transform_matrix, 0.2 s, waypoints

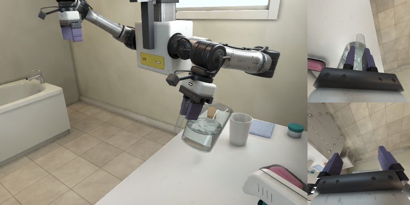R 517 -6 345, 0 0 -100, 0 -100 0, 94. L 438 584 166, 29 -9 -95, -30 -96 0, 22. Camera 892 967 461, -59 -70 -40, -76 65 -3
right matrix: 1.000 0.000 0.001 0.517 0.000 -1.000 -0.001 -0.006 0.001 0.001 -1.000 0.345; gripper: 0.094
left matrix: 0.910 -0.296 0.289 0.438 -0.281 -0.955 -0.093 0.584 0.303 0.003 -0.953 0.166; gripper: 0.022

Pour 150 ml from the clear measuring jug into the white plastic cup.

right matrix: 1.000 0.001 0.000 0.517 0.001 -1.000 0.000 -0.005 0.000 0.000 -1.000 0.346
left matrix: 0.933 -0.292 0.210 0.450 -0.285 -0.956 -0.063 0.587 0.219 -0.001 -0.976 0.166; gripper: 0.000
